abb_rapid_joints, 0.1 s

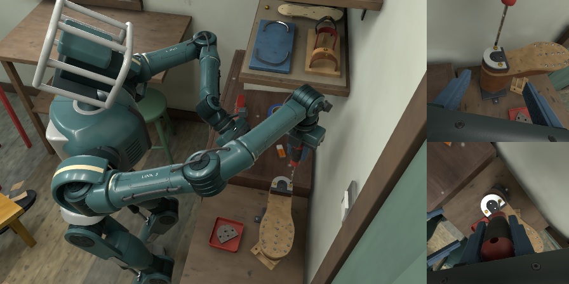R joints 110 5 -94 43 -75 99 -14, 593 -62 373, 6 4 -100, 79 -61 2, 32. L joints 92 35 -93 124 -141 62 72, 481 -3 281, 69 -45 -57, -54 -84 0, 76. Torso joints 390. Base. Camera 367 -731 1186, -1 65 -76, 100 2 0
T_ROB_R: MoveAbsJ [110.0,5.4,-94.4,43.3,-74.7,98.7,-13.8], vmax, fine, tool0;
T_ROB_R: g_MoveTo 31.7;
T_ROB_L: MoveAbsJ [92.3,34.7,-93.2,124.4,-140.6,61.6,71.6], vmax, fine, tool0;
T_ROB_L: g_MoveTo 76.5;
Set_torso [389.8];
Set_base [0.0,0.0,0.0];

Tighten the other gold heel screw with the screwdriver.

T_ROB_R: MoveAbsJ [109.0,4.1,-92.4,40.2,-75.6,101.0,-45.7], vmax, fine, tool0;
T_ROB_R: g_MoveTo 0.0;
